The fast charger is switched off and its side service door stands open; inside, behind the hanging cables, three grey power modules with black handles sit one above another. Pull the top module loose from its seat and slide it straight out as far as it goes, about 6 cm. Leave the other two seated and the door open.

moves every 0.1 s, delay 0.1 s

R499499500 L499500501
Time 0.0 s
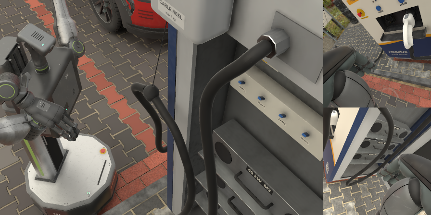C548 R403756454500600500599500483114t518487647i525624648m505625649r485625645l467623622e309741426 L441756643500600500401500517114t518513647i525376648m505376649r485375645l467377622e350727697

R503501498504502501500t500503501i500496501m500496500r500496500l500497501
R509503495510506502500t500507501i500493501m500493500r500493500l500495503
R518506491518511504500t500510501i500491500m500490500r500490500l500493504 L499499500
R527509486526515506500t500511500i500490500m500489500r500490500l500494503 L500499499
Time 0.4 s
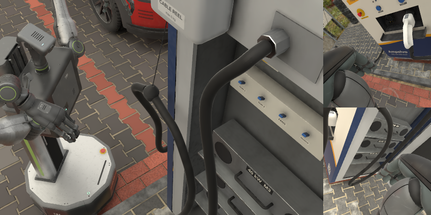C548 R406756453498599510597504477105t518494648i525616650m505618649r485618645l466618625e312742423 L441756644500600500401500517114t518513647i525376648m505376649r485375645l467377622e350728697

R536513482535520509500t500501500i500501500m500499500r500495500
R543517478543524512500t500511501i500495501m500497500r500495500l500496502
R546520475548526514500t500502500i500498500m500498500r500499500
R547522474550526516500i500498499m500495500r500497500
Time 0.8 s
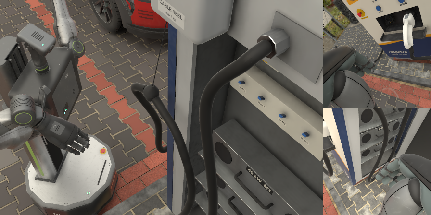C548 R420761449494583556586533462089t518504649i525610650m505612649r485611645l467611628e327750411 L441756643500600500401500517114t518513647i525376648m505376649r485375645l467377622e350727696

R542521477545523516500t500499499i500499499
R533518483537518514500t500508500i500497500m500497500e529539475
R526514488530515511500t501520500i500490501m500494500e519529483
R523513491527513510500t500499500i500499500m500499500e512521489
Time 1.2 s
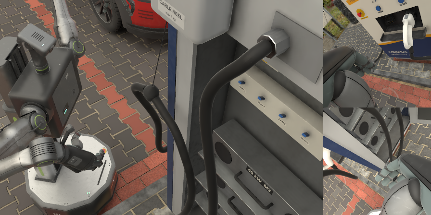C548 R433766443499545589568565468079t518510649i525607650m505607649r485609645l467611628e339764401 L441756643500600500401500517114t518513647i525376648m505376649r485375645l467377622e349727697

R523514489528513511500m500501500e506512494
R523514488530513512500m500503500e508521492
R524515488531514512500e511531486
R527516486535515515500
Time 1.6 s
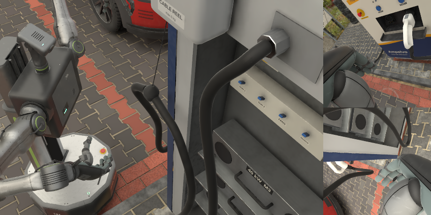C548 R441769440508516598555581482086t518504648i525608649m505608649r485609645l467611628e340768399 L441756643500600500401500517114t518513647i525376648m505376649r485375645l467377622e349727697

R531518485542517518500t500499500
R534519483547519522500
R536518484550519525500
R536516485550518527500
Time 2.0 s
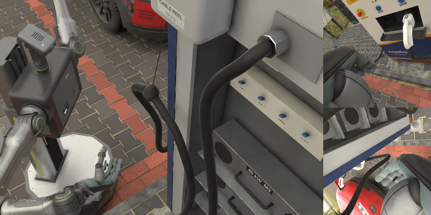C548 R455774433533466588531592523088t518503648i525608649m505609649r485609645l467611628e346790393 L441756643500600500401500517114t518513647i525376648m505376649r485375645l467377622e349727696

R535514487549517529500
R535512488548515531500
R534510488548513533500
R533508489546510534500
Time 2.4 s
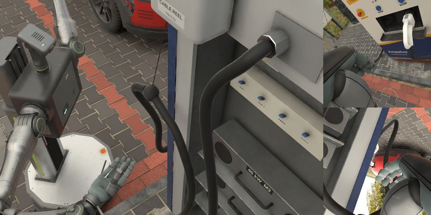C548 R470778427565443551509572569088t518503648i525608649m505609649r485609645l467611628e349806391 L441756643500600500401500517114t518513647i525376648m505376649r485375645l467377622e349727696

R531506490543508533500
R529503491539507532500
R525501492536505529500
R523499492534504527500
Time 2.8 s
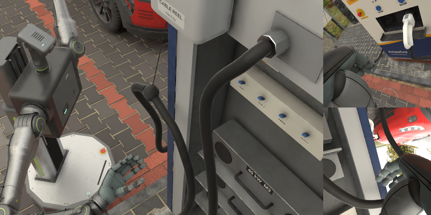C548 R482780422588457518495531595088t518503648i525608649m505609649r485609645l467611628e354815392 L441756643500600500401500517114t518513647i525376648m505376649r485375645l467377622e349727696

R521498492533503525500
R520498492531503524500
R519497492530503523500
R518496493529503521500
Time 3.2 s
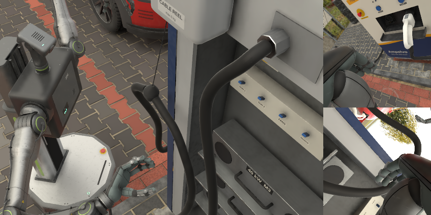C548 R489781418598478504495497600088t518503648i525608649m505609649r485609645l467611628e359818392 L441756643500600500401500517114t518513647i525376648m505376649r485375645l467377622e349727696

R516496493529503520500
R515497494529503519500
R515497493528503518500
R515497494528503517500
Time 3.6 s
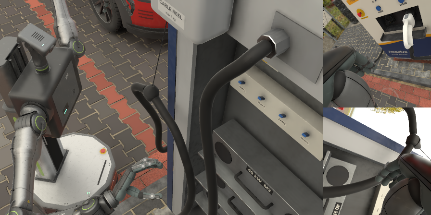C548 R495782415600503498503463593088t518503648i525608649m505609649r485609645l467611628e365821393 L441756643500600500401500517114t518513647i525376648m505376649r485375645l467377622e349727696

R514497494528503517500
R514497495528503516500
R513497495529504516500
R513497496529504515500
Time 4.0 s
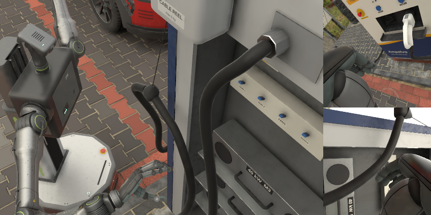C548 R501782413596527499519434573088t518503648i525608649m505609649r485609645l467611628e372823394 L441756643500600500401500517114t518513647i525376648m505376649r485375645l467377622e349727696

R513497496529504515500
R513497496529504514500
R512497496528504513500
R510498496526504512500
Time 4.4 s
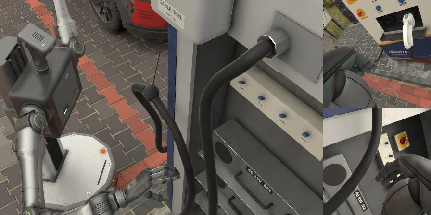C548 R506783411590543507535419546088t518503648i525608649m505609649r485609645l467611628e378824396 L441756643500600500401500517114t518513647i525376648m505376649r485375645l467377622e349727696

R507498498519503508500
hold
hold
hold
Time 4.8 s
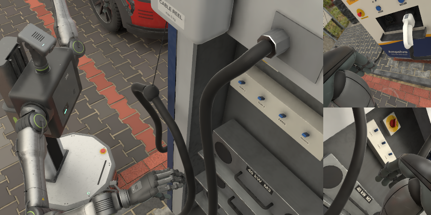C548 R508783411587548512543415531088t518503648i525608649m505609649r485609645l467611628e381824397 L441756643500600500401500517114t518513647i525376648m505376649r485375645l467377622e349727697

R498498501500501500500
hold
hold
R499499502
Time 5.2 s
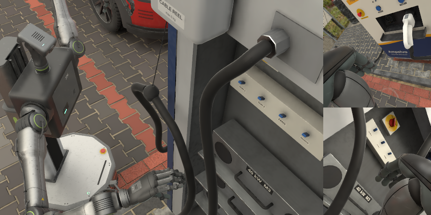C548 R508783411587548512543415530088t518503648i525608649m505609649r485609645l467611628e380824396 L441756643500600500401500517114t518513647i525376648m505376649r485375645l467377622e349727697

hold
hold
R509499502500499500500t500502500i500497500m500497500r500497500l500499500
R519499503t500504500i500495500m500495500r500495500l501497501
R532499505499499499500i500495500m500495500r500495500l500496501
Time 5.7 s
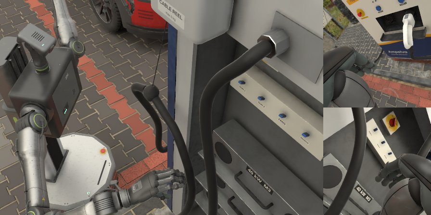C548 R509783411587548512543415531086t518503648i525607649m505607649r485608645l467610629e381825397 L441755643500600500401500517114t518513647i525376648m505376649r485375645l467377622e349727697

R541500507t500504500i500495500m500495500r500495500l500494501
R548501509499499499500t500504500i500495500m500495500r500495500l500493501
R552501511499500499500t500504500i500495500m500495500r500495500l500494500
R554502511t500504500i500495500m500495500r500495500l500495500
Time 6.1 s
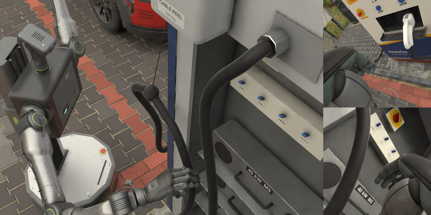C548 R526784413587548513542415532073t518509648i525599649m505600649r485600645l467601630e403829406 L441756643500600500401500517114t518513647i525376648m505376649r485375645l467377622e349727696

R555504512498502499500t500504500i500495500m500495500r500495500l500495500
R554506512498503499500t500504500i500495500m500495500r500495500l500495500
R554509512498504499500t500504500i500495500m500495500r500495500l500495500
R552514512498506499500t500504500i500495500m500495500r500495500l500495500
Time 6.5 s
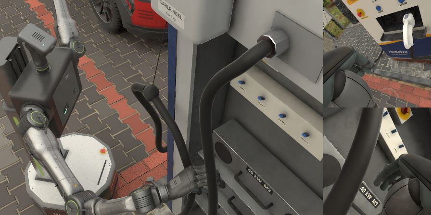C548 R543786417587547511542415533063t518513648i525594649m505594649r485595645l467595630e417829415 L441756643500600500401500517114t518513647i525376648m505376649r485375645l467377622e349728697

R550518512498507499500t500504500i500495500m500495500r500495500l500495500
R545520511498506498500t500505500i500495500m500495500r500495500l500495500
R540520509498505498500t500505500i500495500m500495500r500495500l500495500
R533518507t500505500i500495500m500495500r500495500l500495500
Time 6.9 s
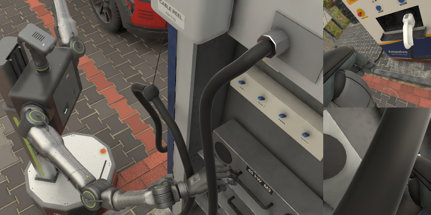C548 R560792421588546505543415532052t518518648i525588649m505588649r485589645l467589630e431828427 L441756643500600500401500517114t518513647i525376648m505376649r485375645l467377622e349728697

R527516505t500505500i500495500m500495500r500495500l500495500
R520511504t500505500i500495500m500495500r500495500l500495500
R515509502500501500500t500505500i500495500m500495500r500495500l500495500
R511505502t500505500i500495500m500495500r500495500l500495500
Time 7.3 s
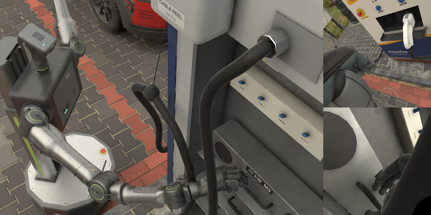C548 R570797423589546503543415532040t518524648i525581649m505582649r485582645l467583630e438826435 L441756643500600500401500517114t518513647i525376648m505376649r485375645l467377622e349728697

R508504501t500506500i500495500m500495500r500495500l500495500
R505502501t500506500i500495500m500495500r500495500l500495500
R503501501t500506500i500495500m500495500r500495500l501495500
R501501501t500506500i500495500m500495500r500495500l501495500
